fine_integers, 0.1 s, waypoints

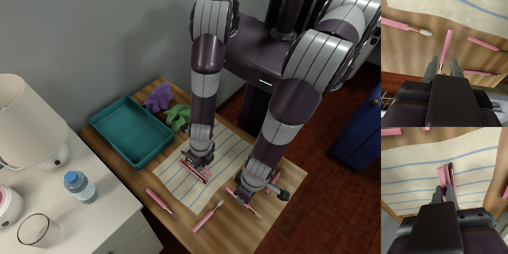R 411 29 47, -1 -1 -100, 100 0 -1, 13. L 400 214 57, -1 -1 -100, -100 -2 1, 35. Base. Camera 706 275 790, -43 -42 -80, -68 73 -2
41138,2902,4749,22212,22186,-254,1333,40045,21380,5697,22399,-21868,27,3507,0,0,0

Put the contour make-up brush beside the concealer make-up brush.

41161,3326,4401,22196,22256,-157,1089,40093,21527,5616,22403,-21898,2,3510,80,18,9
